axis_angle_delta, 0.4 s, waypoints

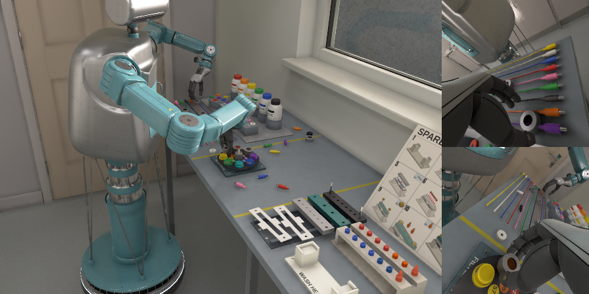R 421 -112 48, 0 0 -100, -30 95 0, 28, tips 15 24 124, 24 66 126, 6 68 125. L 280 459 46, 0 0 -100, 48 88 0, 55, tips 15 -12 125, 24 -82 126, 6 -82 125. Base. Camera 388 -1457 725, 1 89 -45, 100 0 1

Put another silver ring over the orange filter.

right position: 0.0 0.1 -0.5; rotation: 0.28 -0.93 -0.22 0.1; gripper: 1.4; thumb: 0.1 1.2 -0.3; index: -0.1 -0.7 -0.2; middle: 0.0 -0.5 -0.2
left gripper: 5.5; thumb: 0.0 0.0 0.0; index: 0.0 0.0 0.0; middle: 0.0 0.0 0.0
